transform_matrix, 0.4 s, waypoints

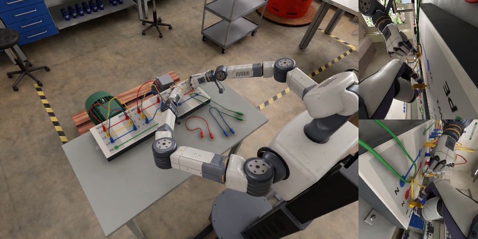R 755 -45 65, 75 3 -66, -2 100 3, 0, tips 12 38 124, 16 60 126, 7 45 62, -10 43 56, -22 42 51. L 748 94 63, 84 -10 -53, -1 98 -20, 0, tips 7 -38 123, 17 -59 126, 7 -45 62, -10 -43 56, -22 -42 51. Base. Camera 6 601 1043, 47 -36 -81, -58 -81 2
right matrix: -0.657 -0.015 0.754 0.755 0.016 0.999 0.034 -0.045 -0.754 0.034 -0.656 0.065; gripper: 0.000; thumb: 0.012 0.038 0.124; index: 0.016 0.060 0.126; middle: 0.007 0.045 0.062; ring: -0.010 0.043 0.056; little: -0.022 0.042 0.051
left matrix: -0.537 -0.012 0.844 0.748 -0.178 0.979 -0.099 0.094 -0.825 -0.203 -0.528 0.063; gripper: 0.000; thumb: 0.007 -0.038 0.123; index: 0.017 -0.059 0.126; middle: 0.007 -0.045 0.062; ring: -0.010 -0.043 0.056; little: -0.022 -0.042 0.051
base: 0.000 0.000 0.000

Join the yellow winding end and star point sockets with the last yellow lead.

right matrix: -0.656 -0.014 0.755 0.749 0.015 0.999 0.032 -0.055 -0.755 0.032 -0.655 0.063; thumb: 0.016 0.053 0.119; index: 0.019 0.040 0.119; ring: -0.010 0.044 0.056; little: -0.021 0.042 0.051
left matrix: -0.537 -0.013 0.843 0.749 -0.176 0.980 -0.097 0.094 -0.825 -0.201 -0.528 0.061; thumb: 0.014 -0.051 0.119; index: 0.019 -0.042 0.120; little: -0.022 -0.041 0.052
base: 0.000 0.000 0.001
